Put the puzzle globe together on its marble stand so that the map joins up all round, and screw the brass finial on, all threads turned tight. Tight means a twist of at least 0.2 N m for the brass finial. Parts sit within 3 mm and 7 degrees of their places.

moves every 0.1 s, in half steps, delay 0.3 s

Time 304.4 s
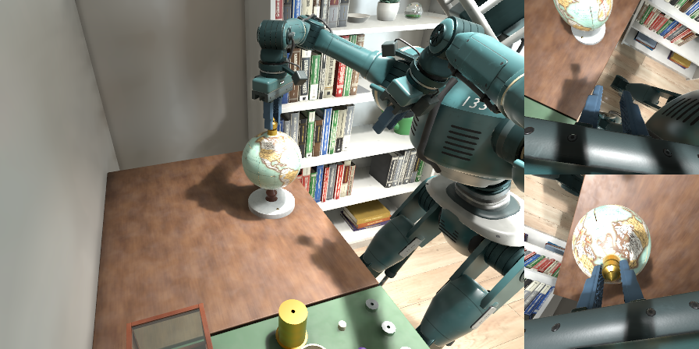C532 R507592454500600500434500425023e533547523 L562577418473588540583500556026e581540322

R500500498498626502500
R500500498498624502500e508488503
R500500498498626502500
R500500498498626502500
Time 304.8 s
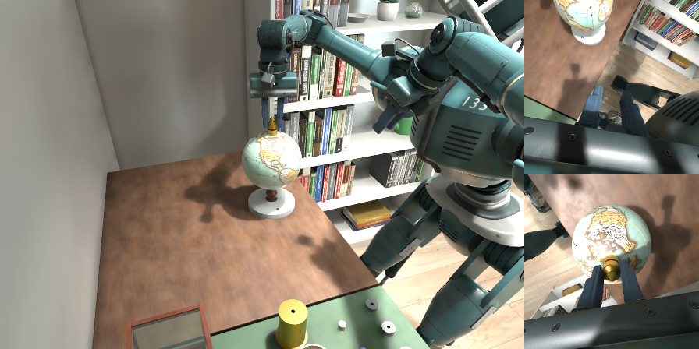C532 R507592454501600501400501505023e534544523 L562577418473588540583500557026e581540322

R500500498498624502500e508482501
R500500498498624502500
R500500498498626500500
R500500498498626500500e510482499
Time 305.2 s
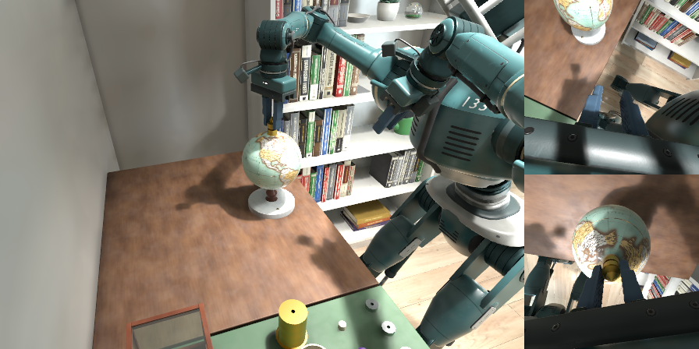C532 R507592454500600501441500581023e536542523 L562577418473588540583500557026e581540322

R500500498498624500500
R500500498498624502500
R500500498498624502500e510480499
R500500498498624502500
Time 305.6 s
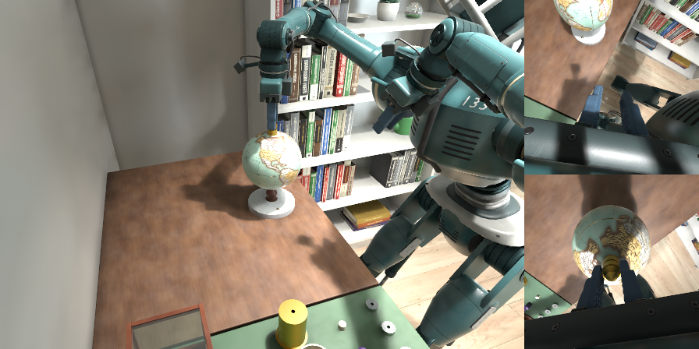C532 R507592454500600501527499596023e537538522 L562577418473588540583500556026e581540322

R500500498498624502500
R500500498498600502500e510484497
R500500498498552502500
hold
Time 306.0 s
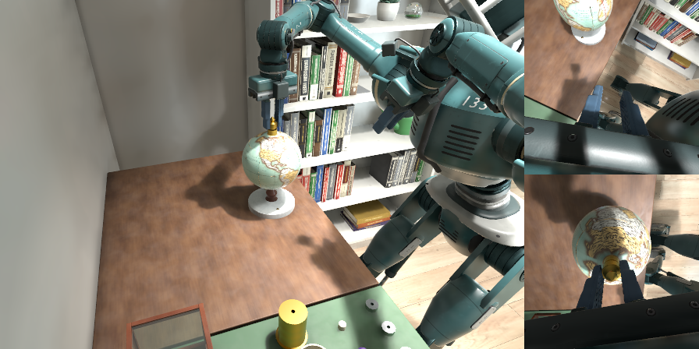C532 R507592454501600501592499540023e539534521 L562577418473588540583500557026e581539322

hold
R500500498498498502512
hold
hold
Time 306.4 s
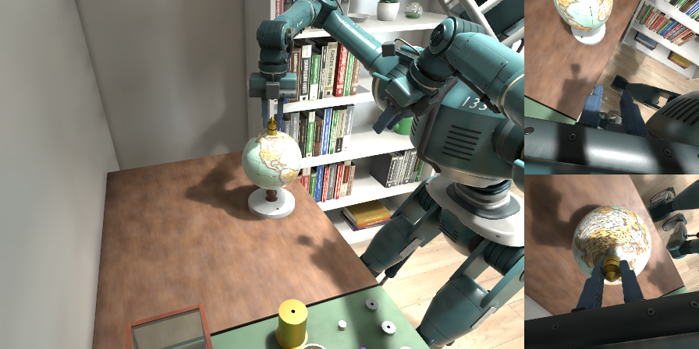C532 R507592454501600501600499495023e540531521 L562577418473588540583500556026e581540322

hold
hold
hold
R500500502500492500500
R500500502500450500500
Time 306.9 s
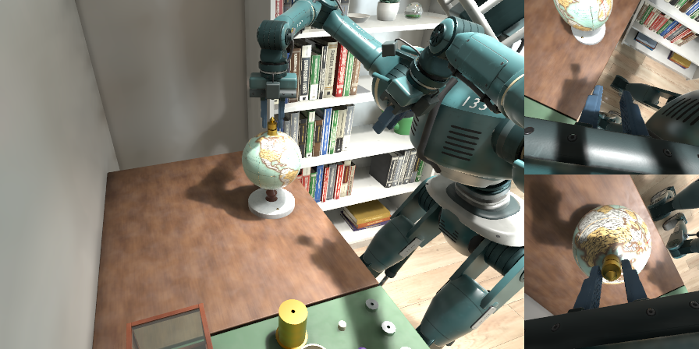C532 R507592454500600500600500495033e540532521 L562577418473588540582500557026e581540322

R500500500502404500500
R500500500502380500500e492516503
R500500500502376500500
R500500500500376500500
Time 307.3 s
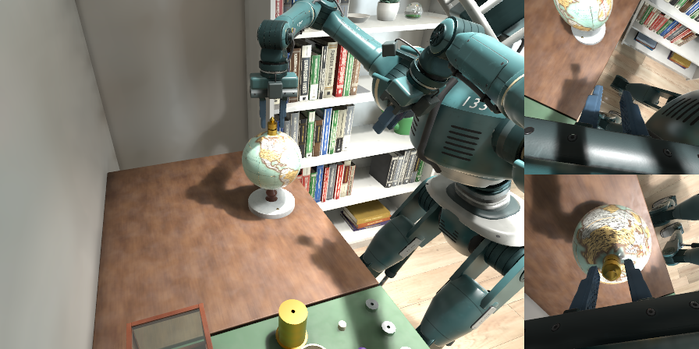C532 R507592454500600500598500518035e540533521 L563577418473588540583500557026e581540322

R500502500500374500500
R500500500502374500500e492516503
R500500500502376500500
R500500500500376500500
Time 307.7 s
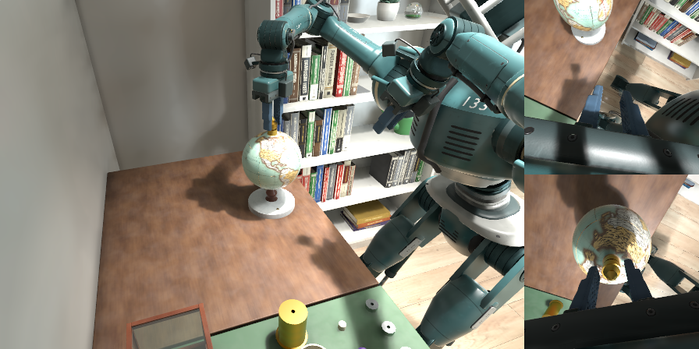C532 R507592454500600500547500588035e538537522 L563577418473588540583500557026e581540322

R500502502500376500500e496516504
R500500500500374500500
R500500498502374500500
R500500500502374500500e494512502
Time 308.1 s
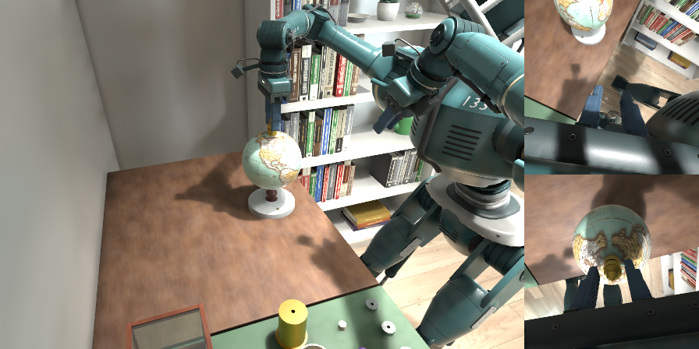C532 R507592454500600500461500592035e536541523 L562577418473588540583500557026e581540322

R500500502500376500500
R500500500500376500500
R500502500500374500500
R500500500502376500500e496510500
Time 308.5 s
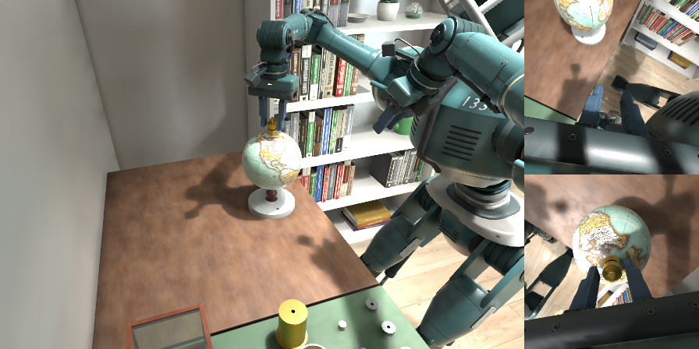C532 R507592454500600500404500527035e535544523 L562577418473588540583500557026e581540322

R500500500502376500500
R500500498500376500500
R500500500500376500500e498510502
R500500502500374500500
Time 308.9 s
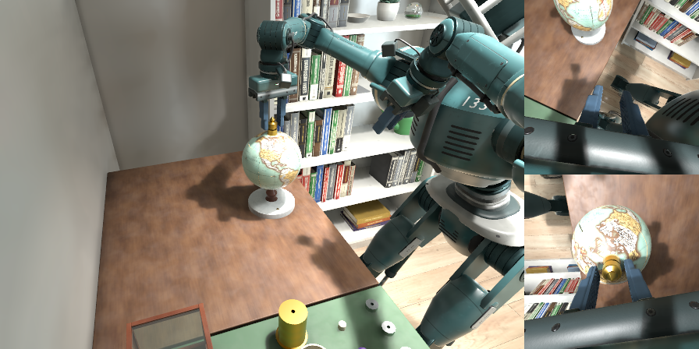C532 R507592454500600500419500441035e534547524 L562577418473588540583500557026e581540322

R500500500502374500500
R500500500502374500500e496510500
R500500500500384500465
R500500500500426500500
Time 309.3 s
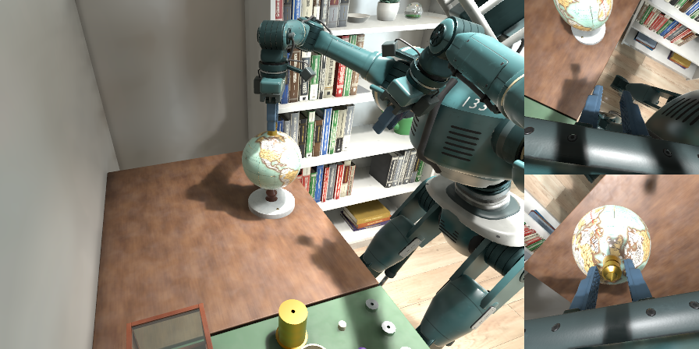C532 R507592454500600500496500400035e533549524 L563577418473588540583500557026e581540322

R500500500500470500500
hold
R500500498500508500500
R500500498500552500500
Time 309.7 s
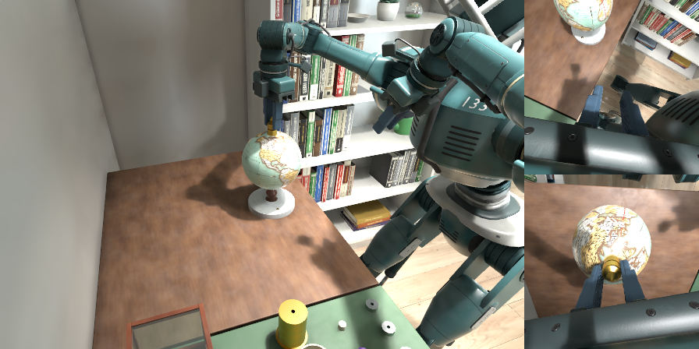C532 R507592454500600500558500418025e532551524 L563577418473588540583500557026e581540322

R500500498500596500500e504488500
R500500498500618500500
R500500498498624500500
R500500500498624500500e506484500
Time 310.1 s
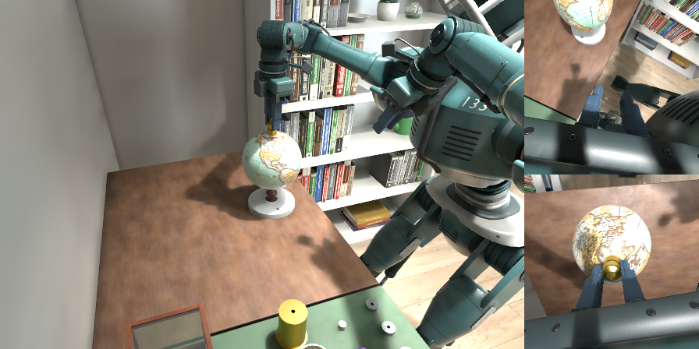C532 R507592454500600500538500408024e532551523 L562577418473588540583500556026e581540322

R500500500498626500500
R500500500498626500500
R500500500500626500500
R500500500500626500500e506484498
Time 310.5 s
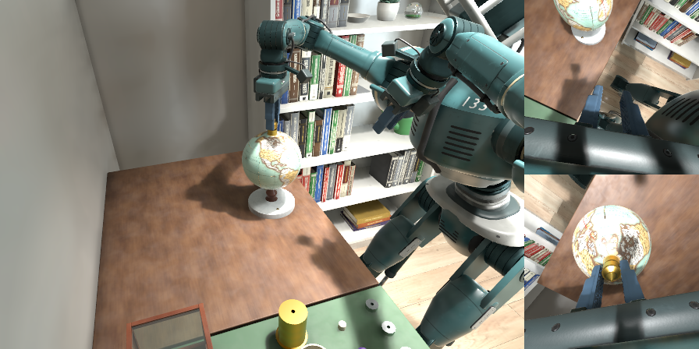C532 R507592454500600500453500412024e533548523 L562577418473588540583500557026e581540322

R500500500500624500500
R500500500498626500500
R500500500498624500500e506486500
R500500500500626500500
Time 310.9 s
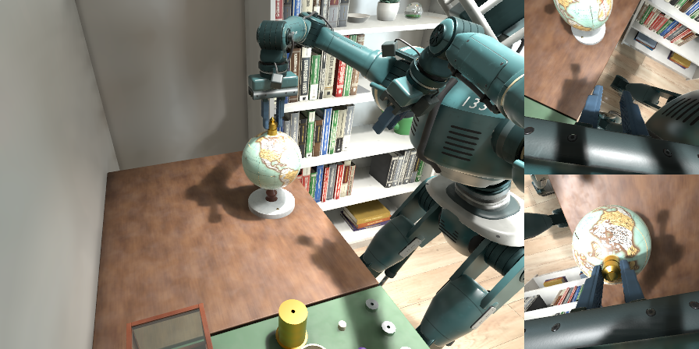C532 R507592454500600500402500483024e534546523 L562577418473588540583500557026e581540322

R502500500500626500500
R502500500500626500500e508484499
R502500500498626500500
R502500500498624500500
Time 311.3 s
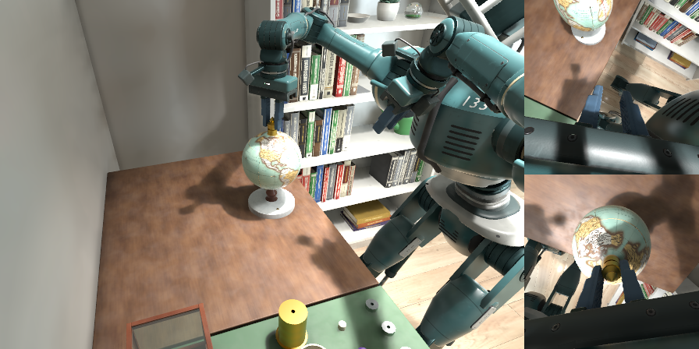C532 R507592454500600500425500566024e535543523 L562577418473588540583500557026e581540322

R502500498498624500500e508480497
R500500498500624500500
R500500498498624500500
R500500498498626500500e508482497
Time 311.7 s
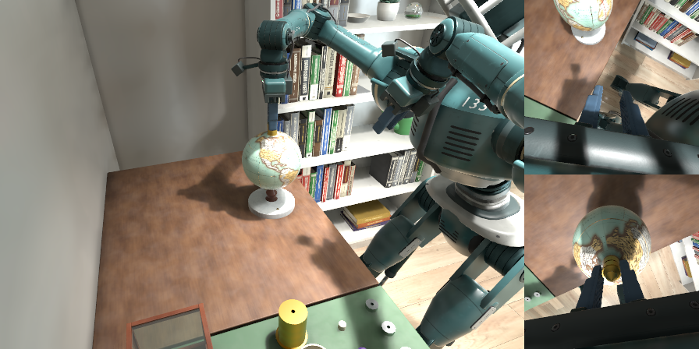C532 R507592454500600500505500600024e537540523 L562577418473588540583500557026e581540322

R500500498498624500500
R500500500498626500500e510478495
R500500500498616500500
R500500500498574500500
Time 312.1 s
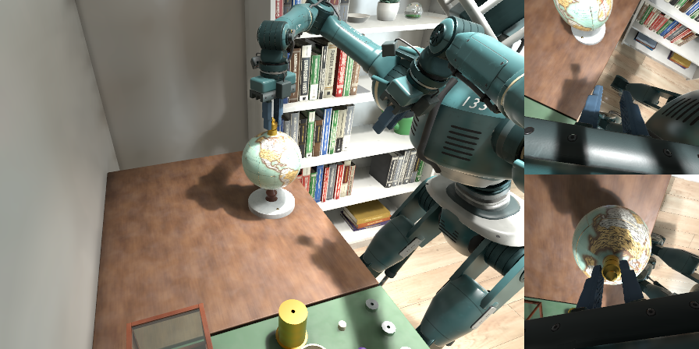C532 R507592454500600500581500559023e538536522 L562577418473588540583500557026e581540322

R500500500500530500500
hold
hold
R500500500500500500512
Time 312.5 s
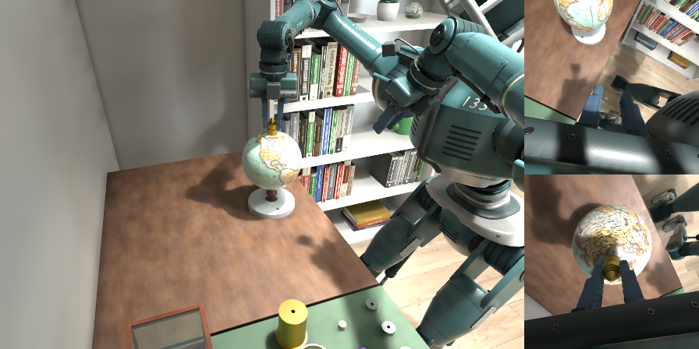C532 R507592454500600500600500496023e540532521 L562577418473588540583500557026e581540322

hold
hold
hold
hold
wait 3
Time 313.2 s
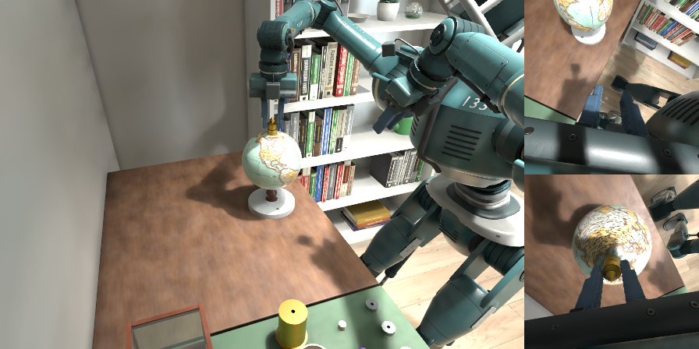C532 R507592454500600500600500495030e540532521 L562577418473588540583500557026e581540322

R500500500500492500500
R500500500500452500500
R500500500500408500500e494512504
R500500500500386500500
R500502500502382500500
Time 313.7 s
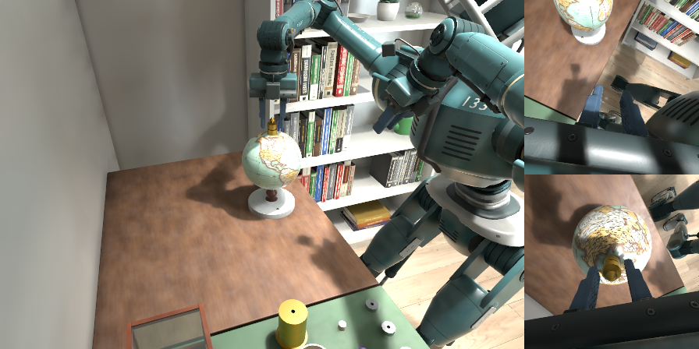C532 R507592454500600500600500497035e540532521 L562577418473588540583500557026e581540322

R500502500502380500500
R500500500500380500500
R500500500500382500500e496514504
R500500500500382500500
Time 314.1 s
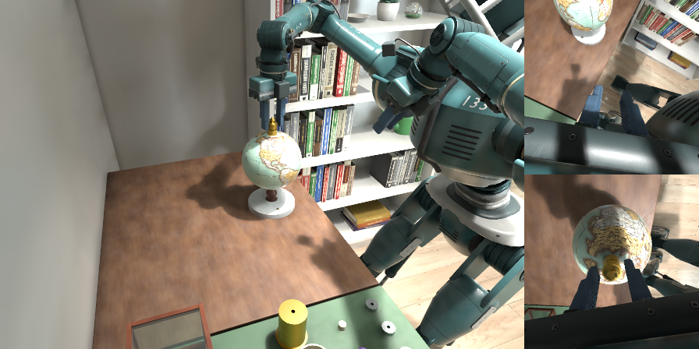C532 R507592454500600500576500565035e538536522 L562577418473588540583500557026e581539322

R500498498502382500500
R500500500502382500500
R500502500500380500500e496512502
R500500500500380500500
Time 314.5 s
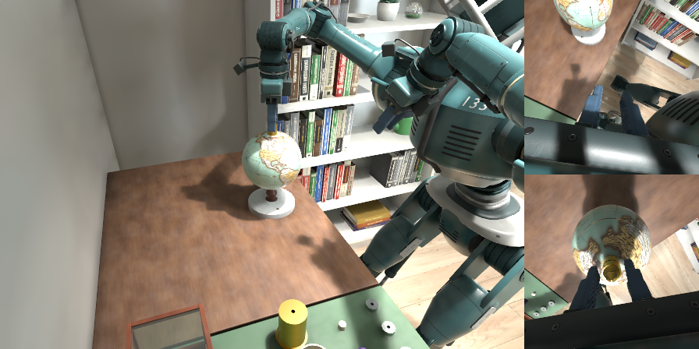C532 R507592454500600500500500600035e537539523 L562577418473588540582500557026e581540322

R500498500500382500500
R500500500500382500500
R500502500500380500500e496510502
R500500500500380500500
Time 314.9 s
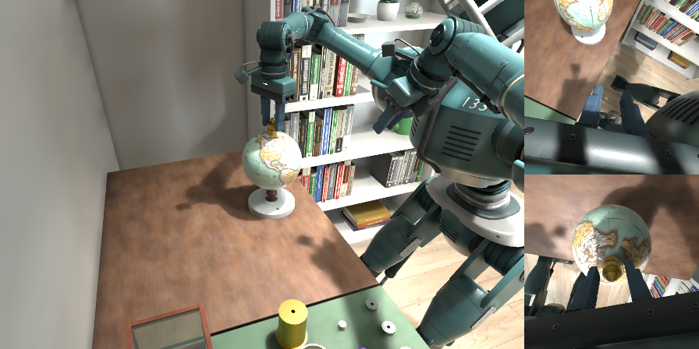C532 R507592454500600500425500566035e535542523 L562577418473588540582500557026e581540322

R500500500502380500500
R500502500502380500500
R500500500500380500500e498510502
R500500500500380500500
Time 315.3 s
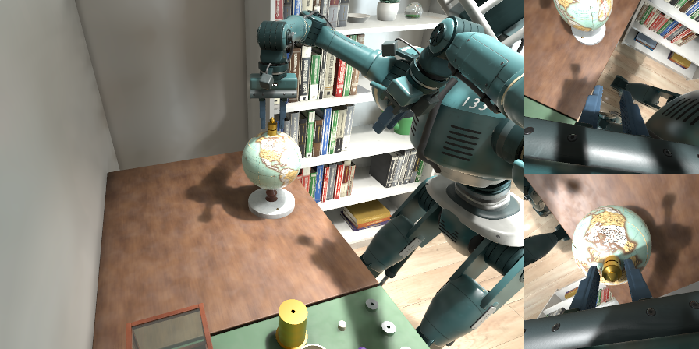C532 R507592454500600500401500487035e534545523 L562577418473588540583500557026e581540322

R500500500500382500500
R500500500502388500465
R500500500500428500500e500502502
R500500500500472500500
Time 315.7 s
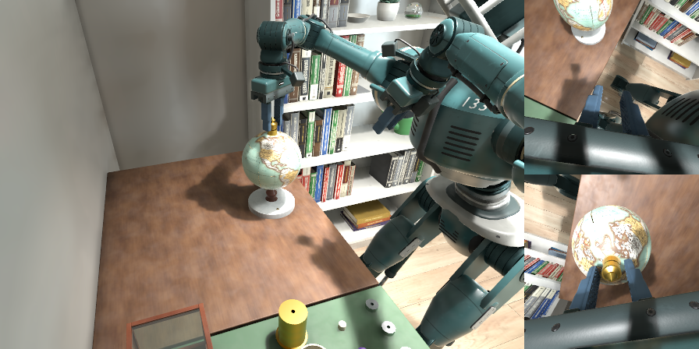C532 R507592454500600500445500416035e533548523 L563577418473588540583500556026e581540322

hold
hold
hold
R500500500500508500500
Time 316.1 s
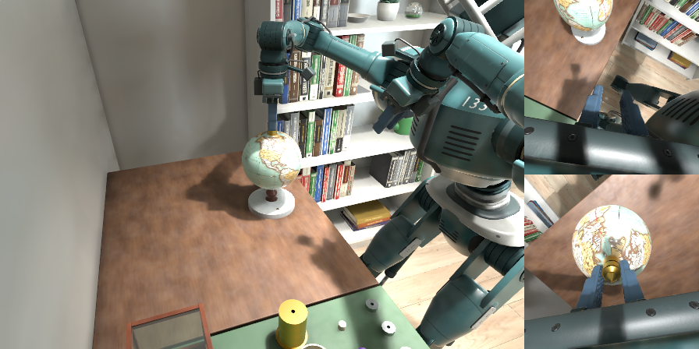C532 R507592454500600500496500400024e533549524 L562577418473588540583500556026e581540322

R500500500500548500500
R500500500500594500500
R500500500500618500500e504486498
R500500500500622500500
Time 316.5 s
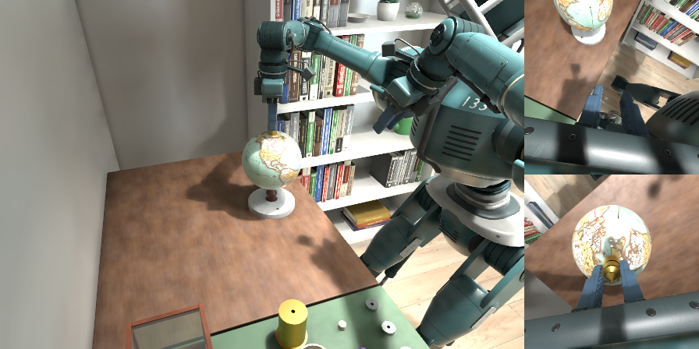C532 R507592454500600500490500400023e533549524 L562577418473588540583500557026e581540322

R500500500498622500500
R500500500498622500500e506486500
R500500500498622500500
R500500500498622500500
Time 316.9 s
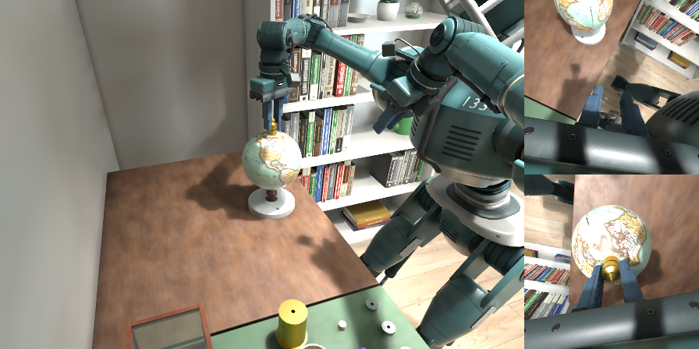C532 R507592454500600500420500440023e533547523 L562577418473588540582500557026e581540322

R500500500498622500500e506486498
R500500500498624500500
R500500500498624500500
R502500500498622500500
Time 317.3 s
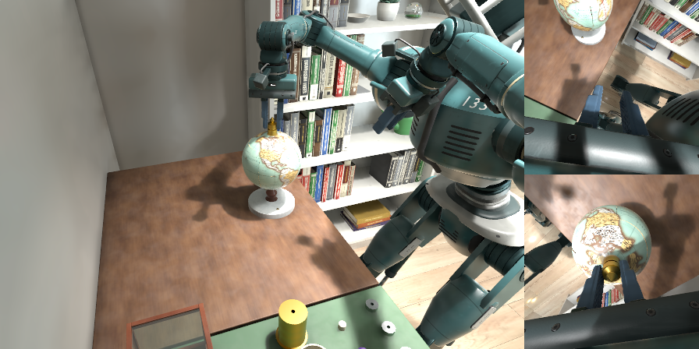C532 R507592454500600500403500522023e534545523 L562577418473588540583500557026e581540322

R502500500498622500500e508482499
R502500500498622500500
R502500500498622500500
R502500498498622500500e508482497
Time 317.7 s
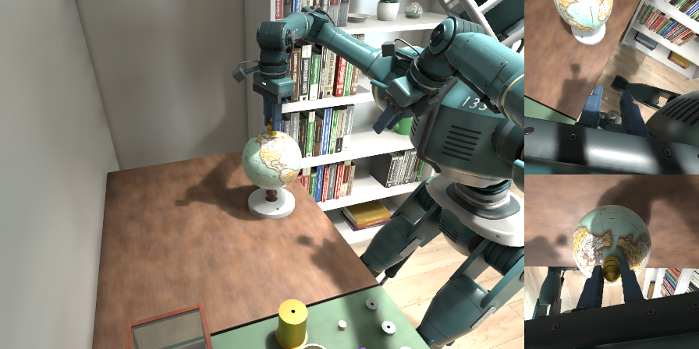C532 R507592454500600500456500590023e535542523 L562577418473588540583500557026e581540322

R502500498498622500500
R502500498498616500500
R500500498498574500500
R500500498500532500500
